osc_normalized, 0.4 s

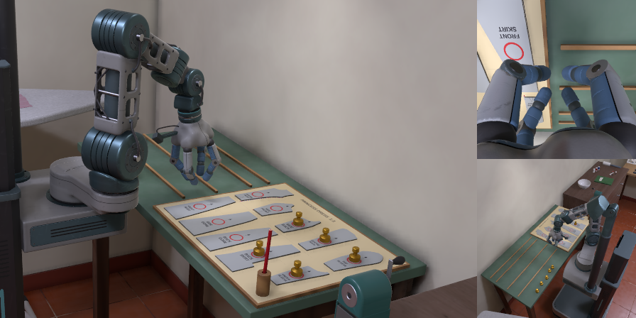R 369 -45 60, 17 0 -99, 71 70 12, 30, tips 0 -25 157, 24 0 158, 0 24 157, -24 0 158. Base. Camera -473 -1566 770, 50 79 -35, 86 -51 7

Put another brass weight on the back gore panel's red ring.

[-0.284, 0.505, 0.001, -0.006, 0.149, -0.010, 0.62, 0.000, 0.000, 0.000, 0.000, 0.000, 0.000, 0.000, 0.000, 0.000, 0.000, 0.000, 0.000, 0.000, 0.000, 0.000]
